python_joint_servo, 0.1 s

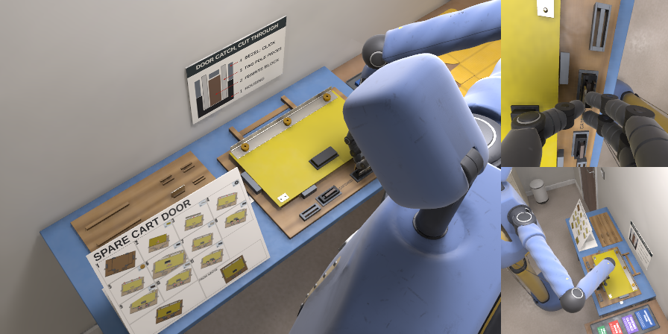R joints 77 92 -111 119 -62 -4 -55, 361 -578 62, -14 17 -98, -97 19 17, 0, tips 0 -12 177, 15 10 178, -15 9 178. Torso joints 911. Base. Camera 17 407 1402, 36 -46 -81, -79 -62 1
arm.servo_j([1.342, 1.601, -1.944, 2.074, -1.090, -0.069, -0.953])
arm.gripper.move(0.000)
arm.move_thumb(0.000, -0.012, 0.177)
arm.move_index(0.015, 0.010, 0.178)
arm.move_middle(-0.015, 0.009, 0.178)
torso.move(0.911)
base.move(0.000, 0.000, 0.000)

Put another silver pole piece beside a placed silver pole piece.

arm.servo_j([1.337, 1.596, -1.944, 2.048, -1.094, -0.022, -0.972])
arm.move_thumb(0.000, -0.006, 0.174)
arm.move_index(0.015, 0.006, 0.176)
arm.move_middle(-0.015, 0.004, 0.176)
